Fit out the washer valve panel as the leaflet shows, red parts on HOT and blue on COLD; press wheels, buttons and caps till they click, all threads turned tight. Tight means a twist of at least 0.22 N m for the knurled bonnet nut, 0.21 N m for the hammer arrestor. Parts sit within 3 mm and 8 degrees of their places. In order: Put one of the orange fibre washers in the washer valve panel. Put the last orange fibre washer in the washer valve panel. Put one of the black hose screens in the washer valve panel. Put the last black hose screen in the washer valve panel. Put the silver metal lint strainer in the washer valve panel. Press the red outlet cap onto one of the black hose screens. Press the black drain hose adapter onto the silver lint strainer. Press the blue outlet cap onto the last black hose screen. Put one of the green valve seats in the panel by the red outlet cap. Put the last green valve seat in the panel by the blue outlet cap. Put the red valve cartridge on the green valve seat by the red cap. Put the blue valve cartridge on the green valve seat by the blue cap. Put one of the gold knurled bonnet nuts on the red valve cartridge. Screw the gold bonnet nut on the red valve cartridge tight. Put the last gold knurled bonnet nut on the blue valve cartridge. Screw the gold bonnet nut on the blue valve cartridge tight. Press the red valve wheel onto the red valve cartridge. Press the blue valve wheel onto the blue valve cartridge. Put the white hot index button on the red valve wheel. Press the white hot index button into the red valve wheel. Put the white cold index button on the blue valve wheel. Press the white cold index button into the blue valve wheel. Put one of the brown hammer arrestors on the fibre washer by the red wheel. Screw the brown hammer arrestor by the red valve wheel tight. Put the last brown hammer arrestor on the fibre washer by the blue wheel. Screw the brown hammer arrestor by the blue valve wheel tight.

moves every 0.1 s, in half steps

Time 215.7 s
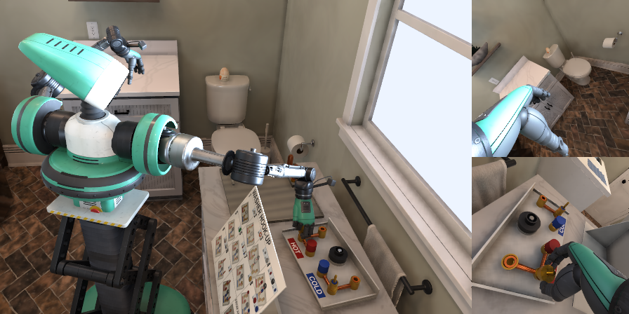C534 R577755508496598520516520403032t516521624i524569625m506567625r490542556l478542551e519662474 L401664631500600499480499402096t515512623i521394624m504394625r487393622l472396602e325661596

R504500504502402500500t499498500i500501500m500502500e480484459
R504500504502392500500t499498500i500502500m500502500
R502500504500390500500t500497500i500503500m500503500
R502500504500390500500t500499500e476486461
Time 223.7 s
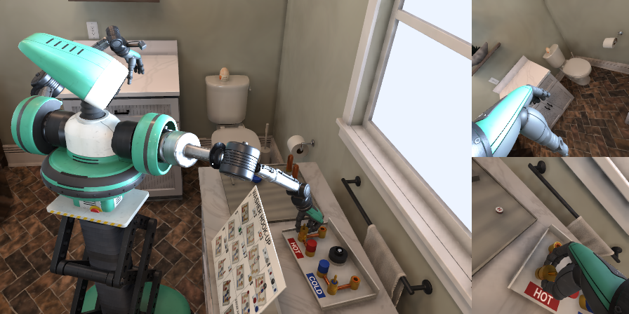C534 R577755509480598495595521524027t514525624i526566625m507569625r490540559l479540553e512651463 L401664631500600499480499402096t515512623i521394624m504394625r487393622l472396602e325661596

R502498494498554500500
R502500494498554500500
R500500494498554500500r500501499l500501499
R500500494498554500500
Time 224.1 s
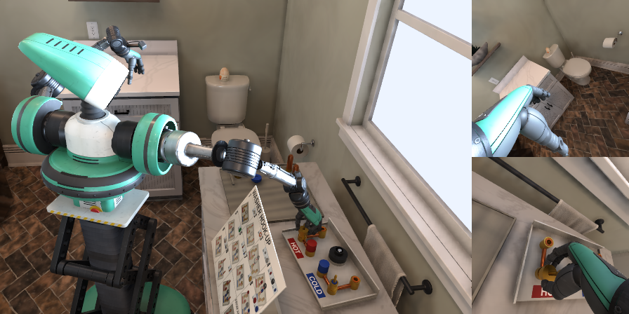C534 R577755509480598502597520485027t514525624i526566625m506569625r490541557l478541552e513650465 L401664631500600499480499402096t515512623i521394624m504394625r487393622l472396602e325661596

R500500494500554500500
R498500492500554500500r499501499l500501499e508516506
R498500492498554502500
R498500494498554502500
